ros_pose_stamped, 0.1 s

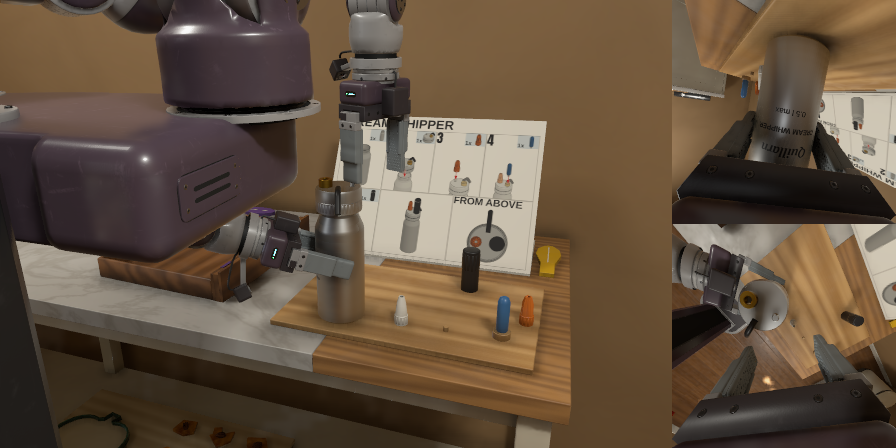R 383 -208 257, 0 1 -100, 90 -43 0, 80. L 390 -147 108, 47 -81 -34, 86 50 0, 76. Base. Camera -362 -435 447, 88 34 -33, 35 -94 -2
right_pose: {position: {x: 0.3835, y: -0.2075, z: 0.2570}, orientation: {x: -0.845, y: -0.534, z: -0.003, w: 0.003}}
right_gripper: {position: 0.0798}
left_pose: {position: {x: 0.3902, y: -0.1468, z: 0.1075}, orientation: {x: 0.407, y: 0.709, z: -0.288, w: 0.499}}
left_gripper: {position: 0.0756}
base: {forward: 0.0000, left: 0.0000, turn_left: 0.000}

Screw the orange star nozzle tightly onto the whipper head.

right_pose: {position: {x: 0.3863, y: -0.2521, z: 0.2249}, orientation: {x: -0.731, y: -0.683, z: 0.000, w: 0.000}}
right_gripper: {position: 0.0728}
left_pose: {position: {x: 0.3904, y: -0.1471, z: 0.1077}, orientation: {x: 0.406, y: 0.709, z: -0.288, w: 0.499}}
left_gripper: {position: 0.0656}
